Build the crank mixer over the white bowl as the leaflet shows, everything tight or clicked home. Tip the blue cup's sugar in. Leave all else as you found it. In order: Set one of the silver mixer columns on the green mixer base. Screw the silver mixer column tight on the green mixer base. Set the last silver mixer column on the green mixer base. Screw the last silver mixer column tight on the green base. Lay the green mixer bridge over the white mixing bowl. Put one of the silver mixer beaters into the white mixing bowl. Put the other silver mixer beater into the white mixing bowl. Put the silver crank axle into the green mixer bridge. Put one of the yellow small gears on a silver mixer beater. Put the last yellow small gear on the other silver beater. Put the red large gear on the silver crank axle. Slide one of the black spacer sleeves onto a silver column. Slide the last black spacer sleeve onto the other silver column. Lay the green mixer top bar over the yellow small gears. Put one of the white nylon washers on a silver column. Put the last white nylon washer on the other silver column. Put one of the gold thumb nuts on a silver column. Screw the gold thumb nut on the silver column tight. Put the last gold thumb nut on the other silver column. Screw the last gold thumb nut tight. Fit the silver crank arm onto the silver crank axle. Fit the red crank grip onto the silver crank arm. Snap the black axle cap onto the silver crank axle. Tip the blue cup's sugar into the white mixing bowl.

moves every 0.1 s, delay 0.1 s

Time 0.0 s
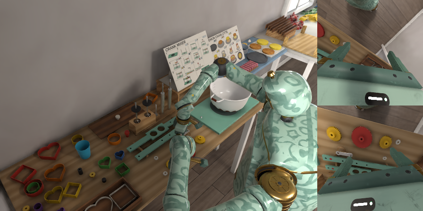C540 R530745471500600499464499407110e578663518 L522722393500600500463500407110e518673320

hold
L501499495500495500500
L501497488500488500500
R501499499 L502495477500479500500
L503493467500470500500
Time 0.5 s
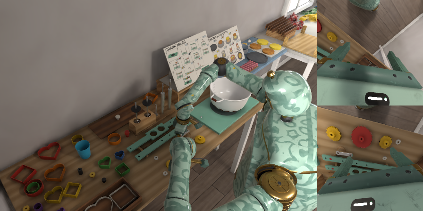C540 R530745471500600499464499407110e578663518 L522722389500600500476500403110e519673318

L503491461500463500500
L503490457500459500500
L504490456499458500500
L504491456499458500500
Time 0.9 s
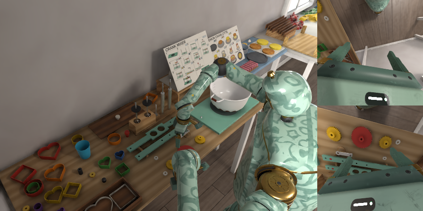C540 R530745471500600499464499407110e578663518 L524718371500600501533501406110e530673302

L503491456499458500500
L503490456500458500500
L503490456500458500500
L504490456499457499500
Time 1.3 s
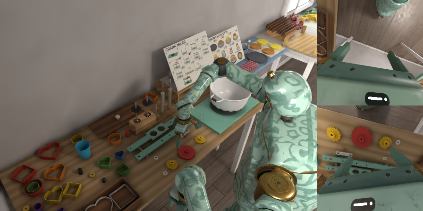C540 R530745471500600499464499407110e578663518 L525714352499600501584501445110e547672286

L503491458499460499500
L502492462499464500500
L502493470499471500500
L502495479499480500500
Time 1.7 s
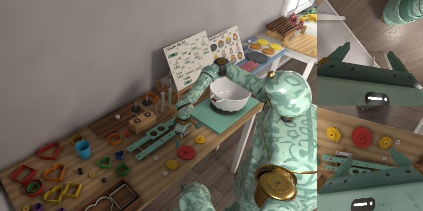C540 R531745471500600499464499407110e578663518 L526710336500600501600500495110e566670277

L501497489499489500500
L500499496
hold
hold
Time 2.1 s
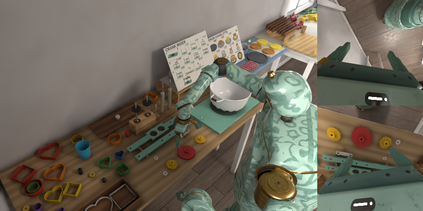C540 R531745471500600499464499407110e578663518 L527709330500600500599500515110e572670276

hold
B501500498
B504499493
B509498487
B513497480
